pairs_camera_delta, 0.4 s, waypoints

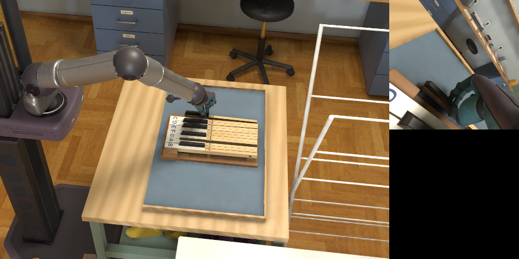R 40 -64 2029, 22 69 68, 10 -71 69, 6, tips 15 37 124, 23 58 125, 6 58 125, -10 41 63, -21 39 57. Base. Camera 1456, 2 -70 -72

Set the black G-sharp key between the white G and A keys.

position x=+0 y=-39 z=-40 rotation rx=-0.3 ry=+1.4 rz=-1.3 grip=-6 thumb thumb_x=+2 thumb_y=+23 thumb_z=-9 index index_x=-2 index_y=-10 index_z=-4 middle middle_x=-1 middle_y=-12 middle_z=-6 ring ring_x=+0 ring_y=+0 ring_z=-3 little little_x=+0 little_y=+0 little_z=-3
